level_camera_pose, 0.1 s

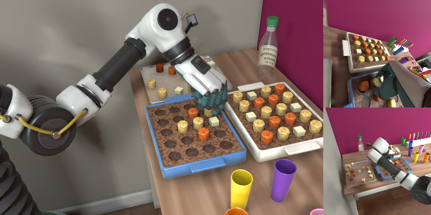R 74 441 551, 0 100 0, 84 0 -54, 8, tips 16 31 124, 16 64 125, 6 45 62, -10 43 56, -22 42 51. Base. Camera 487, -5 61 79, 100 8 0
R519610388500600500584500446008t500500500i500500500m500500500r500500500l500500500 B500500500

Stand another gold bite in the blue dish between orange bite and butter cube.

R519611388500600500584500446000t499502499i500497500
